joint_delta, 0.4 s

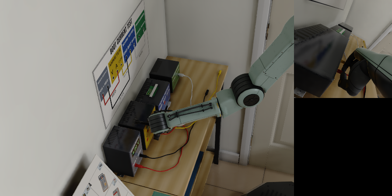R joints -38 27 51 -37 -90 127, 594 221 40, 19 3 -98, 15 -99 0, 0, tips 22 44 128, 25 66 132, 8 54 76, -14 52 68. Torso joints 814. Base. Camera -58 1184 1389, 42 -58 -70, -85 -51 -8

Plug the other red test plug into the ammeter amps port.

R502510482500508503500t504521488i505477482m500500500r500500500 B500500500
